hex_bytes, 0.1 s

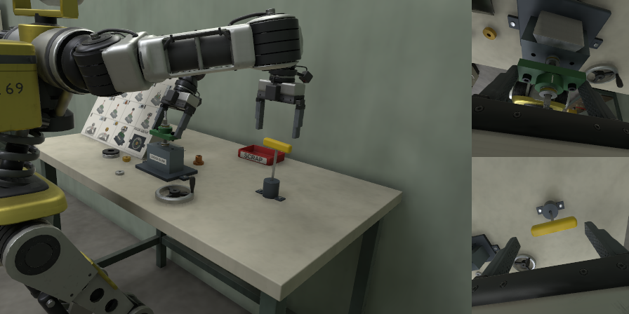R 119 201 912, 0 100 0, 75 0 -66, 104. L -191 259 1059, -33 87 -37, 75 0 -67, 96. Base. Camera 388, 2 30 95, 100 -6 0

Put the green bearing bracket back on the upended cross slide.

8008008008008008000D083680085E800800800394800800800
